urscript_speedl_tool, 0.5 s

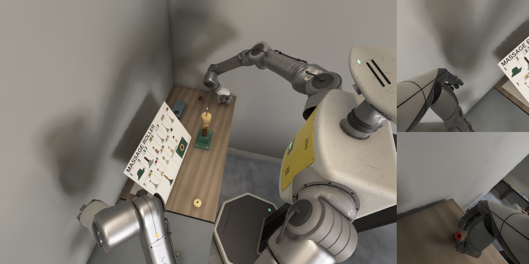R 207 956 991, 0 100 0, 99 0 11, 29, tips 15 29 133, 25 74 135, 7 74 134, -11 44 70. L -242 642 145, 0 100 0, 92 0 -40, 104, tips 9 10 133, 25 -112 135, 7 -113 135, -11 -113 131. Base. Camera 982, 3 80 60, 100 -4 0

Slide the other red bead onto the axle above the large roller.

speedl(in_tool([0.000, -0.001, 0.021, 0.00, -0.01, 0.00]), a=5) # right
rq_move(164) # right
set_thumb([0.000, -0.010, 0.002]) # right
set_index([0.000, 0.006, 0.001]) # right
set_middle([0.000, 0.007, 0.000]) # right
set_ring([0.000, 0.000, 0.003]) # right
speedl(in_tool([0.000, 0.000, 0.000, 0.00, 0.00, 0.00]), a=5) # left
rq_move(0) # left
set_thumb([0.000, 0.000, 0.000]) # left
set_index([0.000, 0.000, 0.000]) # left
set_middle([0.000, 0.000, 0.000]) # left
set_ring([0.000, 0.000, 0.000]) # left
set_base([0.000, 0.000, 0.000])
